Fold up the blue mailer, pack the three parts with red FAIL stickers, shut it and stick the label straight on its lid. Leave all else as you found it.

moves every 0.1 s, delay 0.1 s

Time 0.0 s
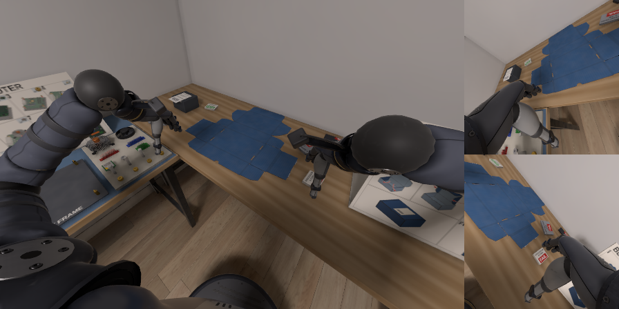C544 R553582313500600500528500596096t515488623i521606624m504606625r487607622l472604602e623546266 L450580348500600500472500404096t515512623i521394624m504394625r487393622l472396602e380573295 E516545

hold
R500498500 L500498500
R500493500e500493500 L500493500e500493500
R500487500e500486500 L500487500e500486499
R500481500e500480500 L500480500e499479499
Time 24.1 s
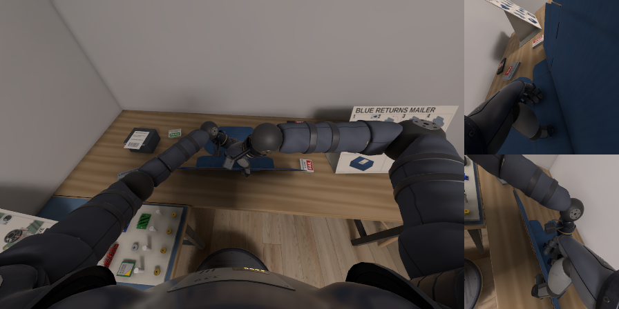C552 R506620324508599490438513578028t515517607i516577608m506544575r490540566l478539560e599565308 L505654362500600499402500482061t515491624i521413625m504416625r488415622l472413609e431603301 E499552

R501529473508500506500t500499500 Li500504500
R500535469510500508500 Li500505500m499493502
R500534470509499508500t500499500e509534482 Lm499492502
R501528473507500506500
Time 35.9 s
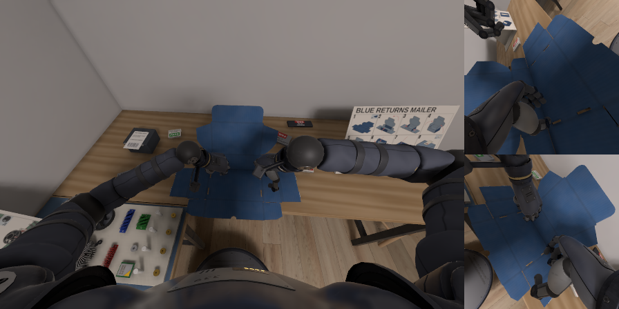C552 R525624310507598481456520588029t516516607i516578608m506543575r490540566l478539560e614573292 L483644337479594528402482488030t515476624i521430626m504430625r488430622l472428609e402605284 E499552

R472541478506493503500
R473541477506493503500
R473541477506493503500e479534499 L500500500
R472541477506493502500e478534498
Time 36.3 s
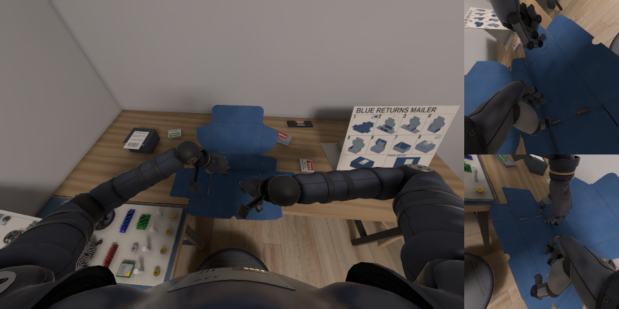C552 R512643300504600491446510583029t516516607i516578608m506543575r490540566l478539560e606588293 L483644337479594528402482488030t515476624i521430626m504430625r488430622l472428609e402605284 E499552

R474538479506493502500e479531495
R479531483505494502500e484525494
R487520489503496502500
R495509495
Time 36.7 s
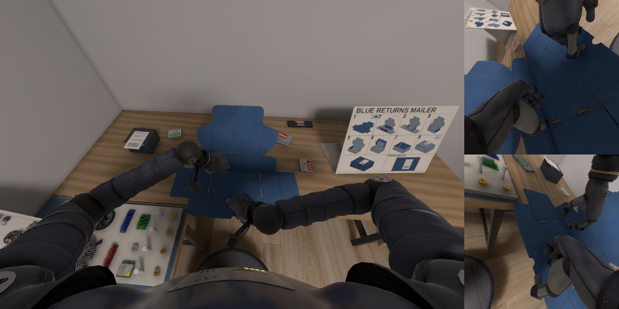C552 R504654294502600497439504579029t516516607i516578608m506543575r490540566l478539560e598599291 L483644337479594528402482488030t515476624i521430626m504430625r488430622l472428609e402605284 E499552

R499502499
hold
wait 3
R501499500
hold
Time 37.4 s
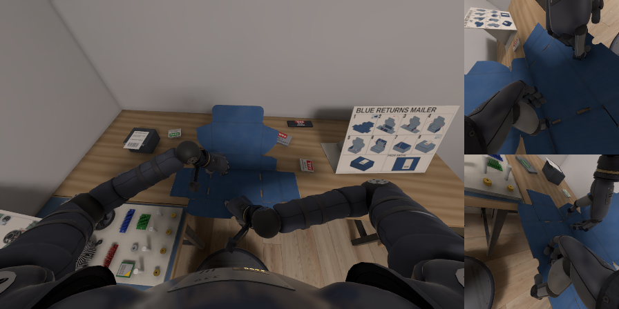C552 R504655294502600497439504579029t516516607i516578608m506543575r490540566l478539560e598599290 L483644337479594528402482488030t515476624i521430626m504430625r488430622l472428609e402605284 E499552

hold
hold
R500506501506501505500 L500512500
R500511501512501509500 L500523499
R502511499515500511500 L501524498
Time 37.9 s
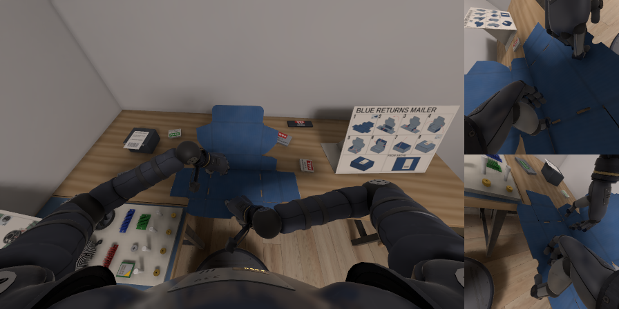C552 R504656294497600503440496580029t516516607i516578608m506543575r490540566l478539560e601602286 L483648337479594528402482488030t515476624i521430626m504430625r488430622l472428609e402606282 E499552

R502507499516500512500 L501517499
R502506499515500512500 L500513500
R501506499515500511500e511507477 L499513500i500499500
R501506502514500511500e508506481 L497512500500500501500
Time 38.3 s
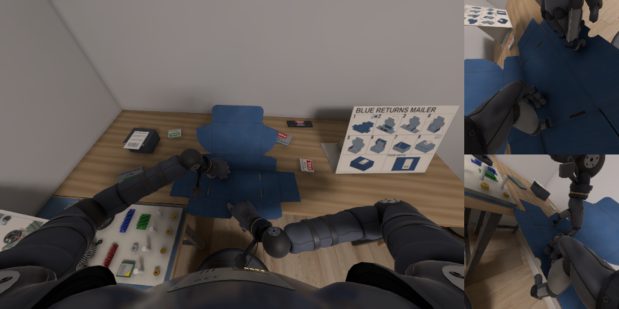C552 R504659295481595524443469576029t516516607i516578608m506543575r490540566l478539560e607605275 L484653337480594529402483488028t515476624i521434625m504430625r488430622l472428609e403608282 E499552

R501506506513500510500 Li500495501
R500504512508500506500 L495511500i501493502
R500500516 Li501492503
R500496517499500499500 Li501491503
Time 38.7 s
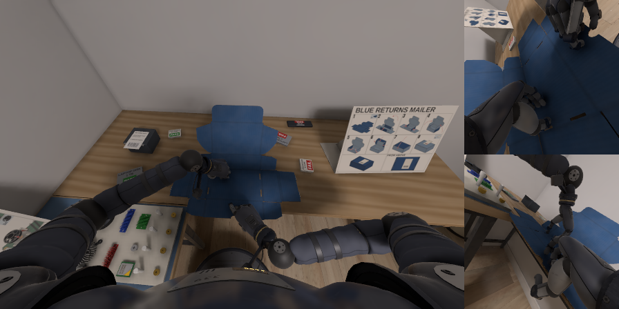C552 R504661299471588538447452570029t516516607i516578608m506543575r490540566l478539560e608606272 L484653337481594530402484488027t515476624i520436623m504430625r488430622l472428609e402608282 E499552

R501491515495500496500 Li502490503
R501485512491502493500 Li502489503
R501481510488504491500t499500500 Li502488503
R502478512487507491500e491487526 Li502487503
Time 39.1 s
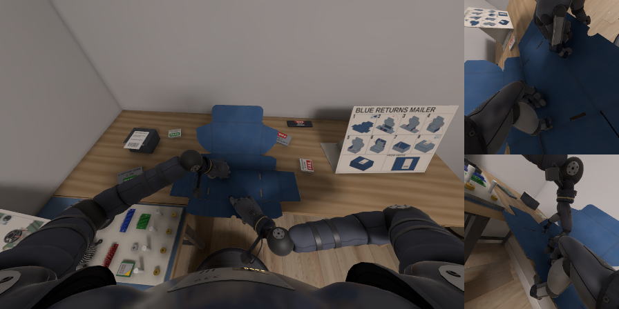C552 R505657303478592531446462575030t518516607i516578608m506543575r490540566l478539560e608603278 L484653338481594530402484488027t515476624i520435624m504430625r488430622l472428609e402608282 E499552

R504477515489510492500e490488525
R505478517493511496500t498502499 Li503486503
R506480520498512499500 Li503486503
R507483522502513500500t497503498 Li503486503
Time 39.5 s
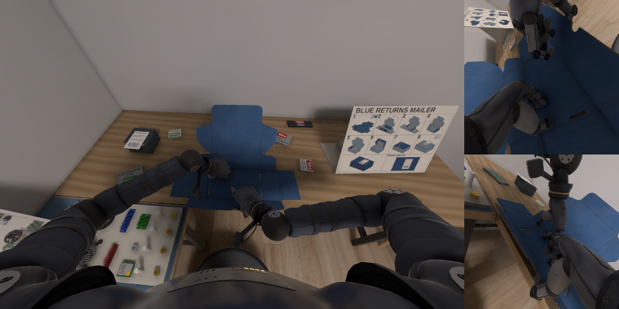C552 R508647309489597521457476587031t517515608i516578608m506543575r490540566l478539560e605600285 L484653338482594530402485488028t515475624i521433625m504430625r488430622l472428609e403608281 E499552

R507486525503513501500 Li503486503
R507491526505513502500t497503498 Li503486502
R508495527507513502500t498503498e494503503 Li503486502
R508500527508513501500t498503498 Li503486502
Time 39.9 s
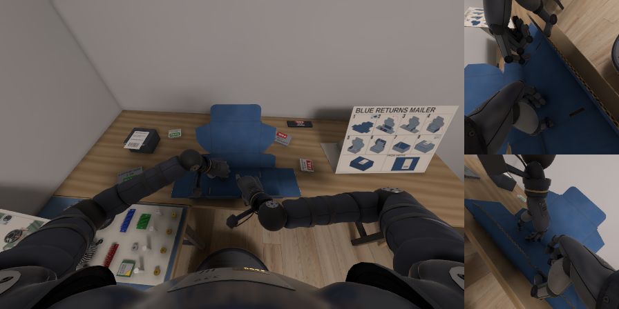C552 R510643318491595529473470591030t516516607i516578608m506543575r490540566l478539560e603601286 L484653338482593530402485487029t515475624i521432626m504430625r488430622l472428609e402608282 E499552

R508504529509512501500 Li504486502
R507511527510509502500
R506514523510505501500
R504512514506502500500t499500499
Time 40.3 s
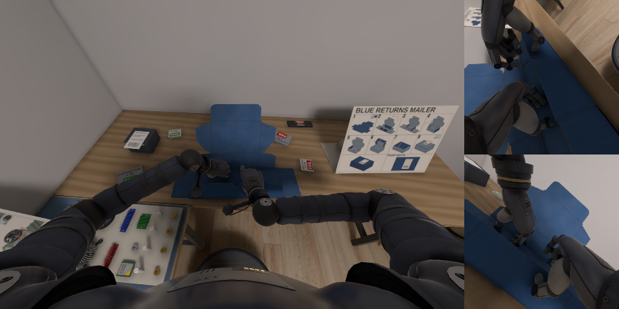C552 R513645329494590543488457589027t515518606i516578608m506543575r490540566l478539560e600604285 L484653338482593530402485487029t515475624i521431626m504430625r488430622l472428609e402608282 E499552

R501505505
R499499496496498499500t499499500
R497495487492495499500e504492504 Li504486501
R494493477489491498500t500498500e506489505
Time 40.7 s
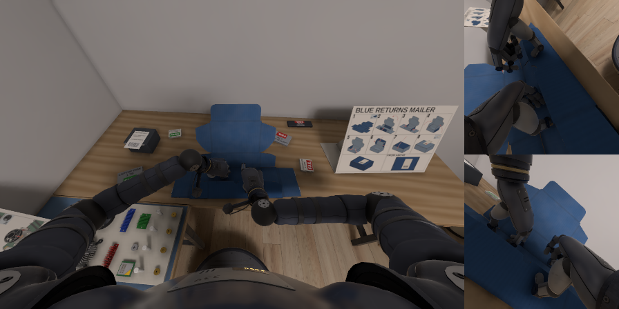C552 R513644328493591541486459590027t514518606i516578608m506543575r490540566l478539560e601603285 L484653338482593530402485487029t515475624i521431626m504430625r488430622l472428609e402608281 E499552

R493494472487490497500t500498500e505491505
R496494474488498498500t501498500e496500504
R499492480489508498500t501498500
R501488485489513498500
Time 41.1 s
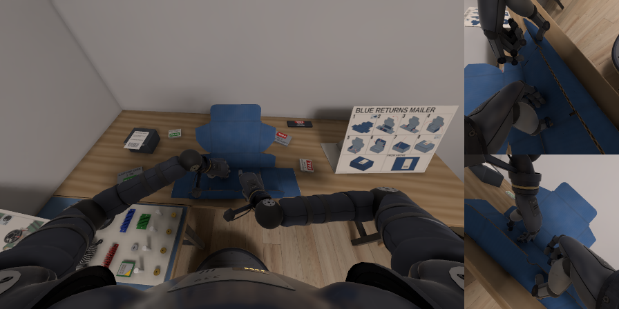C552 R511642317494596527481472594029t515517607i516578608m506543575r490540566l478539560e599603287 L484653338482593530402485487030t515475624i521431625m504430625r488430622l472428609e402608281 E499552

R502484489488513498500t501499500 Li504485502
R503481489485507498500t501500500
R504480489483501498500
R504484491484499499500
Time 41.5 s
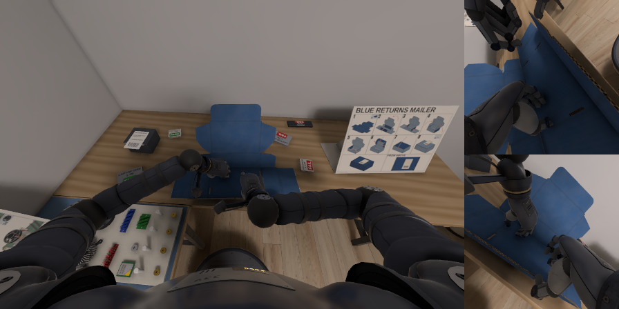C552 R513635311499600508494492599029t516516607i516578608m506543575r490540566l478539560e594604290 L484653338482593530402485487030t515475624i521431625m504430625r488430622l472428609e402608281 E499552

R503489493487499499500
R502495496 Li504485503
hold
R500501501499500500500
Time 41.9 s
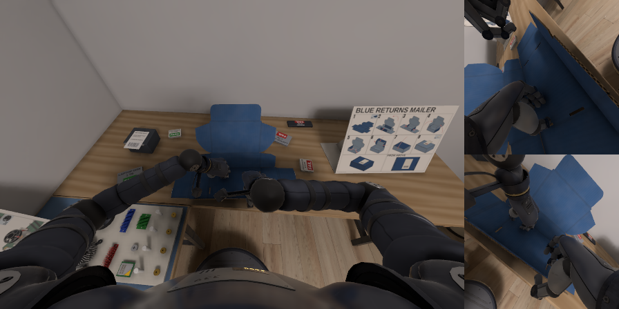C552 R514630307500600494493506600029t516516607i516578608m506543575r490540566l478539560e593603291 L484653338482593530402485487030t515475624i521431626m504430625r488430622l472428609e402608281 E499552

hold
hold
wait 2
R500501503 Li504484501
R500502503
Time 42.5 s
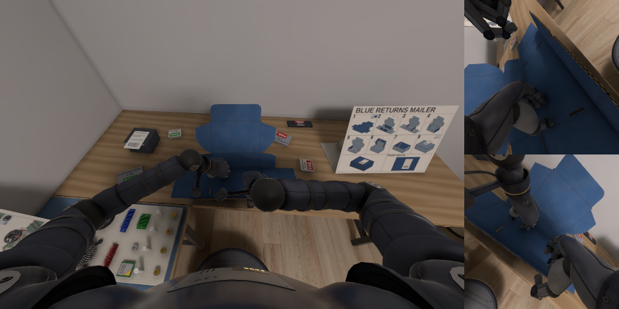C552 R514631307500600493493507599029t516516607i516578608m506543575r490540566l478539560e593603291 L484653338482593530402485487029t515475624i521431626m504430625r488430622l472428609e402608282 E499552

R500502503
hold
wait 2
Rt500500501i500501502
Rt501496508i500506510m500501511r500499505l501500501
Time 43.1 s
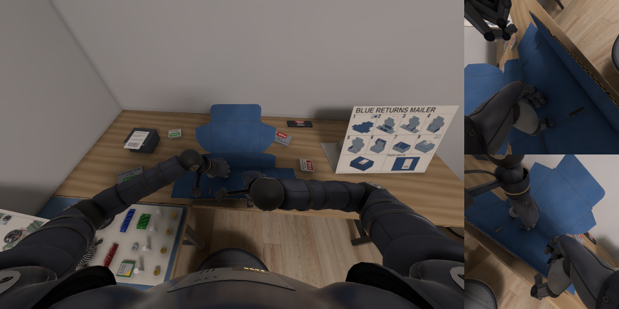C552 R514631308500600493493507599029t516516607i516578608m506543575r490540566l478539560e593603291 L484653338482593530402485487030t515475624i521431625m504430625r488430622l472428609e402608281 E499552

Rt502487515i502517516m498512532r499501525l502497513
Rt499477515i503522514m498542547r497526550l499509538 Li503484502
Rt498477509i504517507m498555539r497560549l495542547
Rt499485502i504507501m500545518r499559530l491566528
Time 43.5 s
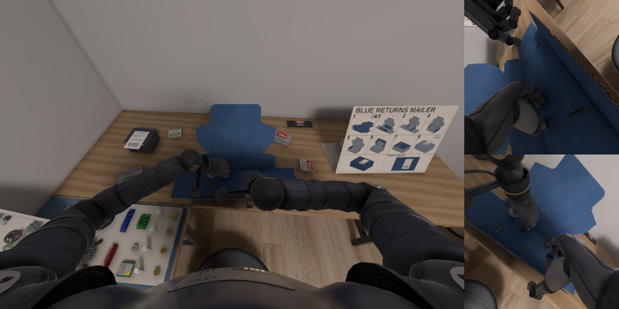C552 R514631308500600493493507599088t516492624i519603625m504587625r487577622l476560607e594603291 L484653338482593530402485487030t515475624i521431625m504430625r488430622l472428609e402608281 E499552

Rt499494499i503504499m500524502r500543506l493552507
Rt499498499m500513499r501516498l499526495
Rr500508498l500509496
Ri500501500l501505497
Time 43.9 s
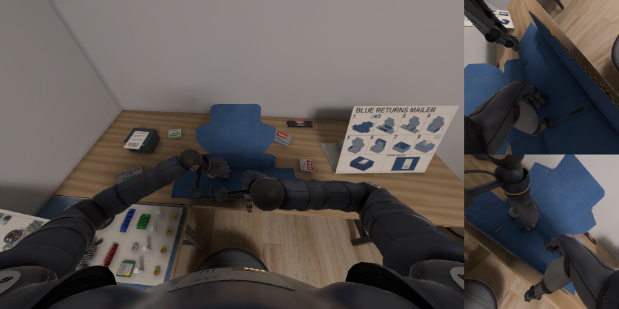C552 R514631308500600493493507599096t515489623i521605624m504605625r488605622l472600604e594603291 L484653338482593530402485487030t515475624i521431625m504430625r488430622l472428609e402608281 E499552

Rt500499500 Li504484502
Rr500501500
hold
R502503501500498500500t500514501i500492501m500491500r500490500l500493504 L498508498
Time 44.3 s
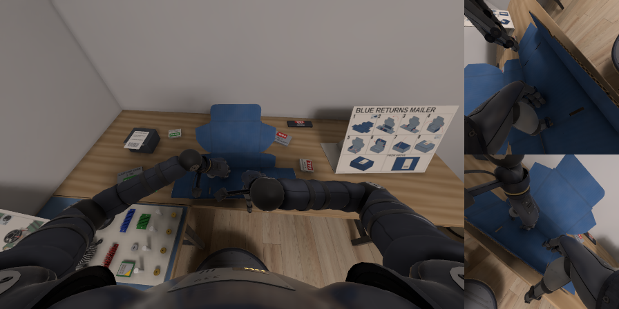C552 R514631308500600493492507599096t515488623i521606624m504606625r488607621l473602604e594603291 L484653338482593530402485487030t515475624i521430625m504430625r488430622l472428609e402608281 E499552

R507508501500495500500t500512501i500488501m500488500r500487500l500489505 L498499498498498502500
R508509501500495500500t500512501i500487501m500488500r500488500l500489505e517493494 L498486497498497502500
R505505500t500512500i500488500m500488500r500487500l500488502 L495472494498496501500i502490501
Rt500513500i500488500m500488500r500487500l500488501 L485468488498496501500i498506499
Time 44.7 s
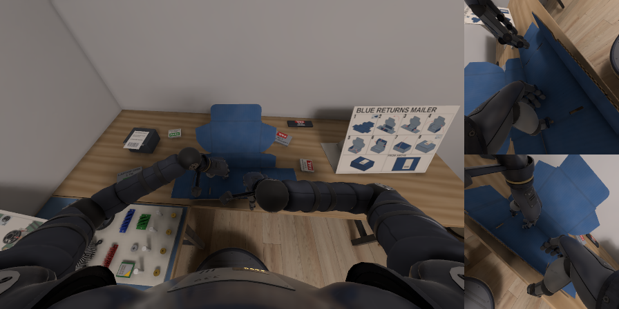C552 R516634307501600493487507599074t515502624i521591626m504592625r488592621l473588610e598601288 L482646336479594527403483484037t515475624i525416627m504430625r488430622l472428609e401606282 E499552

Rt500512500i500489500m500488500r500488500l500490500 L471477477497497500500i497513498
R499500500t500511500i500489500m500488500r500488500l499492499 L462485471496498499500i497513498
Rt500510500i500489500m500488500r500490500l500497500 L459489469495499499500
Rt500508499i500495499m500498499r500496500l499500500 L460489468495499499500
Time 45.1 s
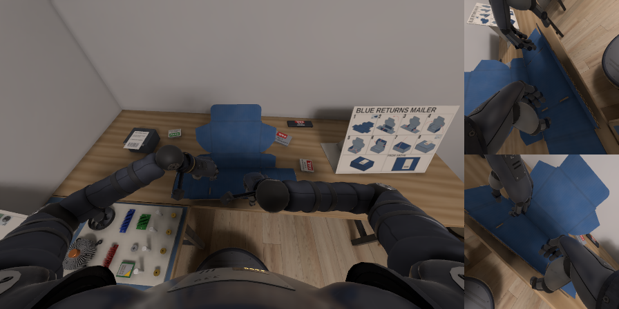C552 R516634307501600493487507599045t515517624i521576626m504577625r488576621l472576609e599601288 L468639325479595522403483481031t515476624i521429625m504430625r488430622l472428609e387600273 E499552

Rt500499500i500497500m500498500r500498500l500499500 L460489468495499500500
Rt500503500i500497500m500498500r500498500 L460491469494498500500i500501500
Rt501516496i499489498m500493499 L459492469494498499500
Rt500502500i500499500m500499500 L459497469492498498500
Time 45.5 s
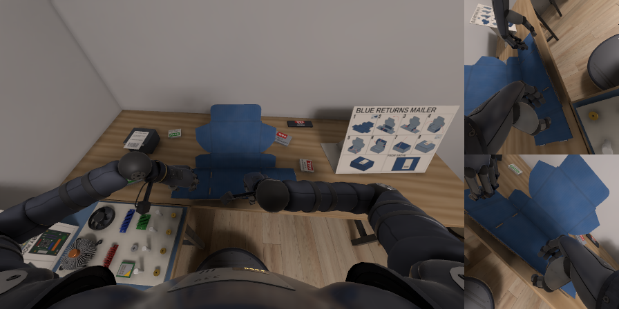C552 R516634307501600493487507599027t515528623i521568624m504572624r488573621l472575609e598601288 L449634309480597513403483481030t515476624i521431625m504430625r488430622l472428609e371585258 E499552

Rt501512498i500494499m500496500 L459503470490497498500
Rt499492502i500505501m500501501 L463508474489497498500
L469510479490497498500
L479508486493498499500
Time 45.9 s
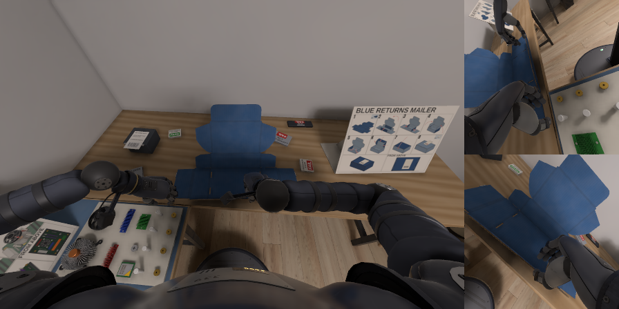C552 R516634307501600493487507599033t515523624i521571625m504572625r488573621l472575609e598601288 L434637298483599498404483479030t515476624i521431625m504430625r488430622l472428609e363567245 E499552

hold
hold
L500500500
L500500500
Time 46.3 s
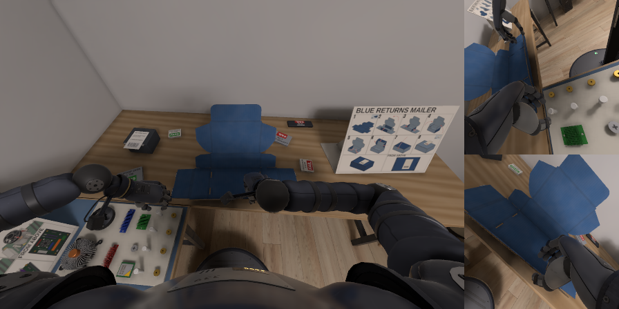C552 R516634307501600493487507599036t514522624i521572625m504572625r488573621l472575609e598601288 L433638298483598496404483479030t515476624i521431625m504430625r488430622l472428609e363564244 E499552

hold
hold
R500500498 L501501500
hold
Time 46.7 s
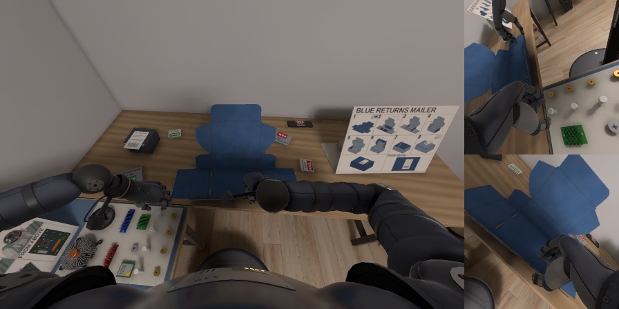C552 R516634307501600493487507599036t514522624i521572625m504572625r488573621l472575609e598601288 L433638298483598497404483479030t515476624i521431625m504430625r488430622l472428609e363565244 E499552

hold
hold
Lt513489500i500487500m500508501r499509501l499510501
Lt513474494i500483501m500515493r500515495l501514498
Lt512464484i500483500m501515493r500515495l502514498
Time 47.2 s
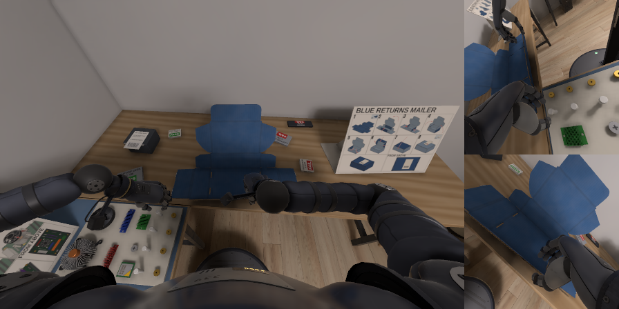C552 R516634307501600493487507599036t514522624i521572625m504572625r488573621l472575609e598601288 L433638298483598496404483479026t521471625i521424626m504434626r487434622l471433610e363565244 E499552

Lt505464480i501483499m501515492r502515493l504513496
Lt503469474i502483498m501513491r502514492l504512495
Lt501476476i502483497m500513491r502513492l505512494
Li502483496m500512490r501512491l505511494
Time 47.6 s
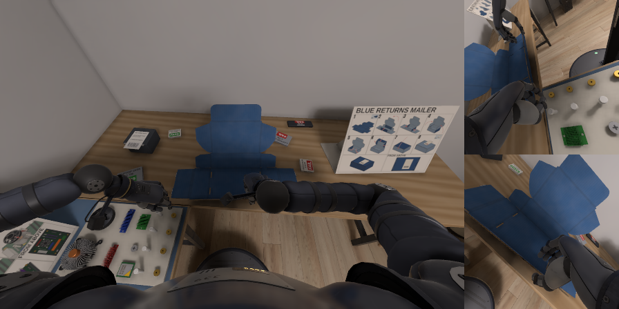C552 R516634307501600493487507599036t514522624i521572625m504572625r488573621l472575609e598601288 L433638298483598496404483479000t530424597i523399624m505456612r489456611l477452603e363565244 E499552

Li502484494m499511489r501511490l504510493
Lt500497498i501484493m501510489r501511489l504510492
Lt500499501i501487493m500509488r502510489l504509491
Lt500500501i501487492m501508488r502509488l505508491
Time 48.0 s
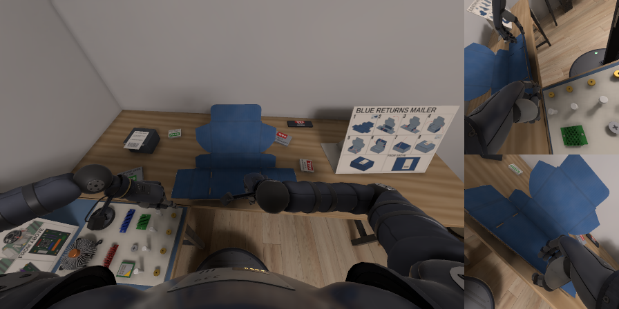C552 R516634307501600493487507599036t514522624i521572625m504572625r488573621l472575609e598601288 L433638298483598496404483479000t531416589i524381618m505468601r490468601l480465595e363565244 E499552

Lt503501498i501489492m500505490r501508488l507504492
R500502500t501505500i500496500m500496500r500496500l500496500 Lt503500498i501490492m500502492r501505490l506504493
R500510500t501506500m500495500l500495500 Lt499500498i501490491m500500494r500503492l504502494
R500519501i500496500m500495500r500495500l500495500 Lt497500500i501490491m500499495r500501494l505501495
